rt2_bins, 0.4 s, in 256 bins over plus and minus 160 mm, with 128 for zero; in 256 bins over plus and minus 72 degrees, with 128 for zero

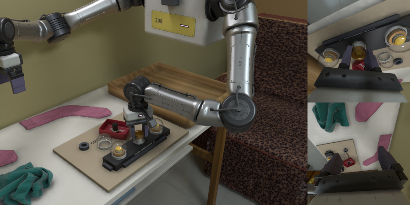R 645 -214 282, 0 0 -100, 0 -100 0, 94. L 365 77 83, 0 0 -100, 86 -51 0, 35. Base. Camera 990 679 683, -67 -57 -48, -65 76 1

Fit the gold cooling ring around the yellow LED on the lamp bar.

0 128 128 128 128 128 128 0 127 128 113 128 128 128 176 128 128 128
